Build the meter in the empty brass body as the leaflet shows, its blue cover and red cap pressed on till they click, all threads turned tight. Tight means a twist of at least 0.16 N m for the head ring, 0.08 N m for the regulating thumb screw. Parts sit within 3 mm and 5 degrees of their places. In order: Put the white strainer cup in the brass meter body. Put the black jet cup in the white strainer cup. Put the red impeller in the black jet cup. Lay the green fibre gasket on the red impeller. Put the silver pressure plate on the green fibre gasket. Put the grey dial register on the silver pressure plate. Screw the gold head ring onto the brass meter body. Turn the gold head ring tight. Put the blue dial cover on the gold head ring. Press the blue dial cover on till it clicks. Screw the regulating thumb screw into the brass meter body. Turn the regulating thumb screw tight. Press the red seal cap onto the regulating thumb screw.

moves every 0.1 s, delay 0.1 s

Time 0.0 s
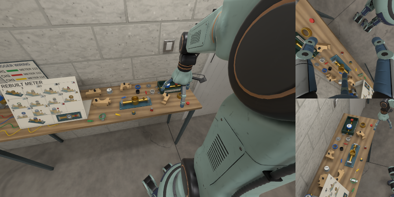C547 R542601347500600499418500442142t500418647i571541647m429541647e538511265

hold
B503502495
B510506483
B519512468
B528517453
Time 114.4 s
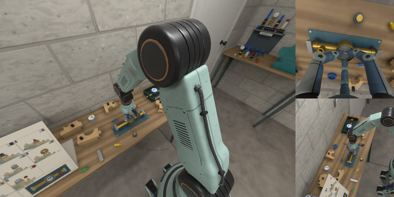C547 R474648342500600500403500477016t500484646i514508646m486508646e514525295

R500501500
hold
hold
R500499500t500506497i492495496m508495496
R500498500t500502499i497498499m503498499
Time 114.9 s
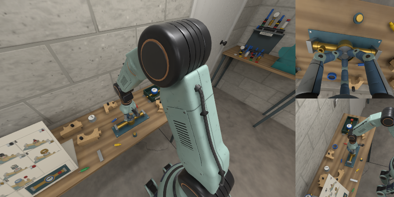C547 R474648341500600500403500477016t500484646i514508646m486508646e514524294

Rt500499500i501501500m499500500
R500499500t500497500i503502500m497501500
Rt500495500i504502500m496502500
Rt500495500i505503500m495503500
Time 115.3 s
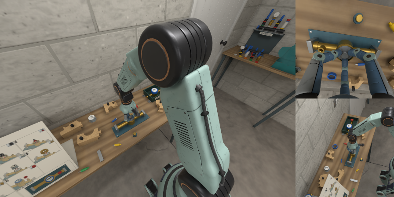C547 R474648341500600500403500477022t500481646i516510646m484509647e515524294

Ri503502500
Rm498501500
R499498500
R493489501
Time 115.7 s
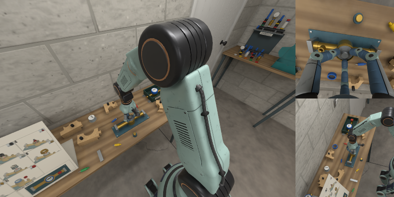C547 R474647341500600500403500477029t500477646i519512646m480511647e515524294

R483480501500499500500
R462484503500498500500
R443493505500496500500
R433502506500495500500
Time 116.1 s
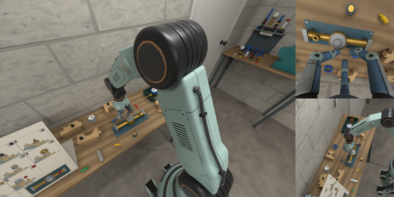C547 R462641343501600500403501474030t500477647i519512646m480511647e512525294

R432506506500494501500
R432508505500494501500
R433508505500494501500
R434509506500493501500
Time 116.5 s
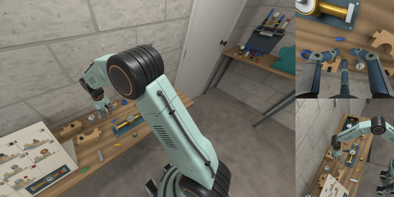C547 R433643345501600500406501466030t500477647i519512646m480511647e496537299

R437509506500494501500
R450508504500495501500
R465507503
R480508503501498501500
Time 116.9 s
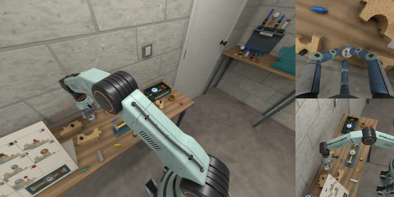C547 R409647347501600500409501458030t500477647i519512646m480511647e480556303

R491509503
R497506502500500501500
hold
hold
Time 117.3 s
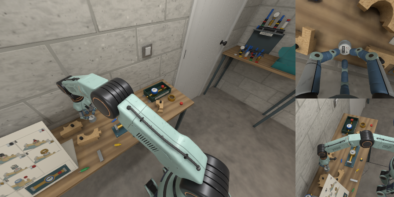C547 R405649348500600500409500458030t500477647i519512646m480511647e476563304

hold
R500503500t500489500i510505500m491505500
R500507501
R499512501
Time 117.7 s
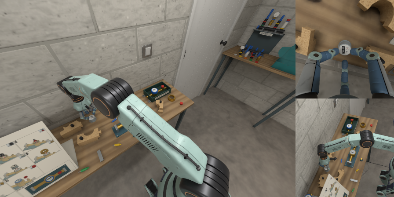C547 R405650348500600500409500458039t500472647i524514646m476513647e476563304

R499516500
R499517500
R500515500
R500511500
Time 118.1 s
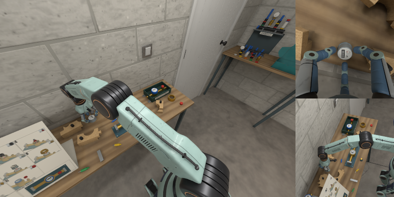C547 R405658348500600500409500458051t500466647i529517646m471516647e475567305

R500507500
R500504500
R500503500
hold
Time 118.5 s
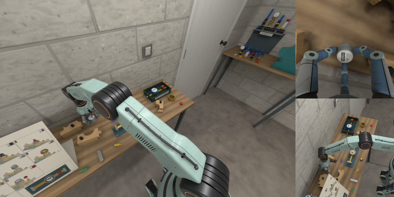C547 R405660348500600500409500458051t500466647i529517646m471516647e474568305

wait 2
R500499500t500505500i496498500m505497500
hold
R500499500t500505500i496498500m505497500
Rt500505500i496498500m505497500
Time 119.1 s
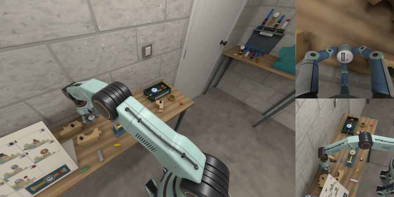C547 R405660348500600500409500458044t500470647i527515646m474515647e474568305

Rt500505500i496498500m505497500
Rt500501500i499500500m501499500
R500499500t500505498i494496498m507496497
R501497500t500510496i487492494m513492493
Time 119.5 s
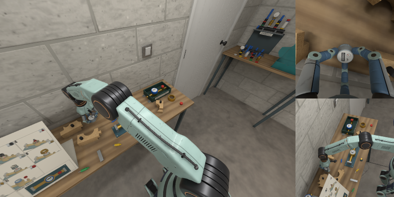C547 R404660348500600500409500458039t500473647i525515647m477513648e474568305

R503487499t500513494i483490492m518490491
R508476499500498500500t500513495m516491492
R523469498500492500500
R541468496500484499500
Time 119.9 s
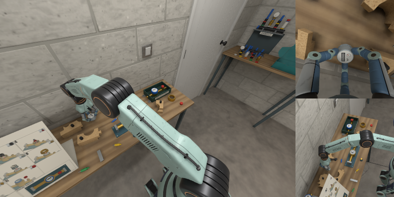C547 R407652348500600500411500455036t500474646i524514646m479512646e476563304

R553475495500475499500
R560485494500469500500
R562490494500466500500
R562491494500466499500
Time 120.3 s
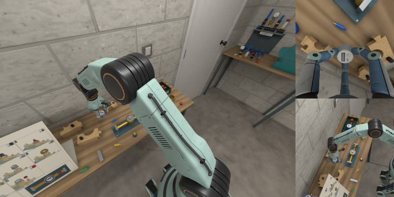C547 R431643345499600500435500424036t500474646i524514646m479512646e491542300

R562491495500466498500
R561492495500466498500
R559492495500466499500
R554493495500468499500
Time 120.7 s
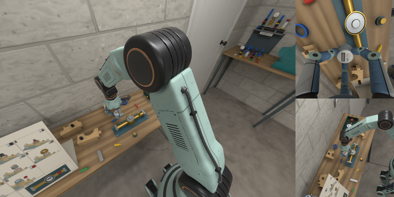C547 R460639343499600500487500401036t500474646i524514646m479512646e511525293

R543496496500475499500
R528499497500484499500
R514503499500492499500
R504506500
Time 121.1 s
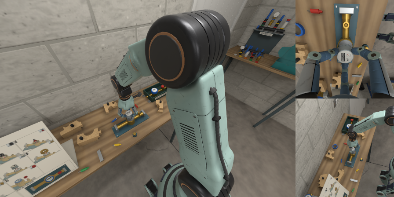C547 R474639341499600500513501401036t500474646i524514646m479512646e518521290

hold
hold
R500500500500500499500
hold
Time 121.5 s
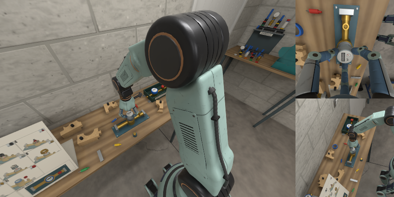C547 R474640341500600500514500401036t500474646i524514646m479512646e518521291

hold
R499506501500501500500
R499512500
R499513500
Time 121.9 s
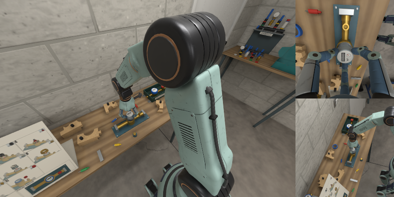C547 R474642342501600500513500401036t500474646i524514646m479512646e517522291

R500510500
R500506500
hold
hold
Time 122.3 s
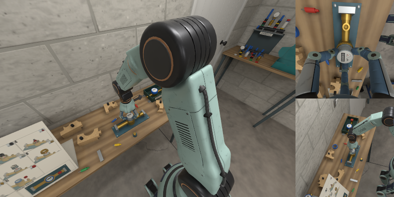C547 R474645341501600500513500401036t500474646i524514646m478512646e515523293

hold
R500500500t500509496i488493495m512493495
R500499500t500503499i496498499m504498499
Rt500499500i501501500m499501500
R501497500t500497500i503502500m497502500
R504485502t500495500i504502500m496502500
R510473507t500487500i511506500m488507500
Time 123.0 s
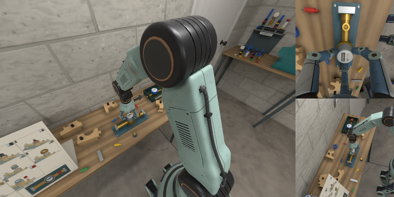C547 R474645341501600500513500401041t500472646i525515646m476513647e516523293

R527473520500503501500t500490500i508504500m490506500
R544482532500506500500
R554496538500511500500
R557506540500515500500
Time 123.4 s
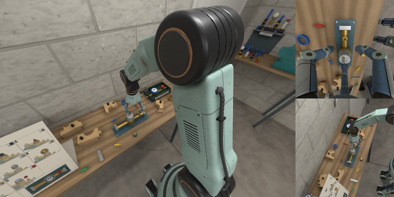C547 R485635349500600500508500400062t500461646i534519646m466519647e523520291

R558511541500517499500
R557512540500517499500
R556512540500517499500
R557512540501517499500
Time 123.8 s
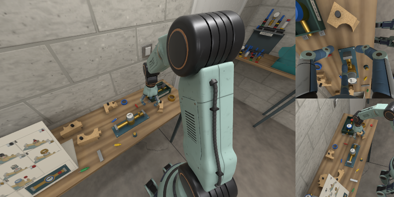C547 R513639369499600499481499402063t500460646i534519646m465520647e530525303

R557512540501518499500
R557512541501518499500
R557512541501517499500
R553512538501515499500
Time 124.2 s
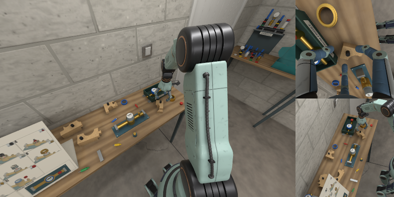C547 R534643384499600500459499409063t500460646i534519646m465520647e536530313

R542511530501512499500
R530510521500508499500
R514510512
R501510504501501500500
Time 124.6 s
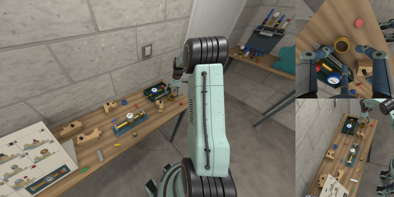C547 R553647397500600499444499417063t500460646i534519646m465520647e544540324

R496506500
hold
hold
hold
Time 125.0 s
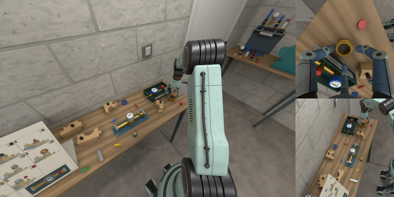C547 R553650398500600500443500418063t500460646i534519646m465520647e545541325

R499505501
R498511501
R498518501
R498521501
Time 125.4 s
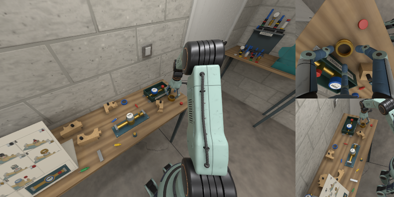C547 R553653399500600500443500418063t500460646i534519646m465520647e544543327

R499518501
R500512500
R500507500
R500504500
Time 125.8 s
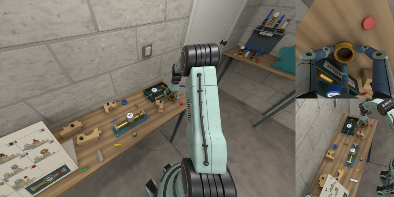C547 R552660399500600500443500418063t500460646i534519646m465520647e544546329

hold
hold
hold
R501499501t500504500i496498500m505498500
hold
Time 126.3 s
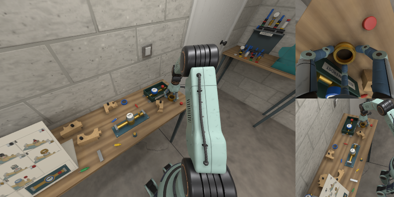C547 R552661399500600500443500418062t500461646i534519646m466520647e545546330

R501499500t500504500m504497500
Rt500504500i496498500m504497500
Rt500504500i501501500m504497500
Rt500501500m500500499
R500499500t500508498i489494497m512493496
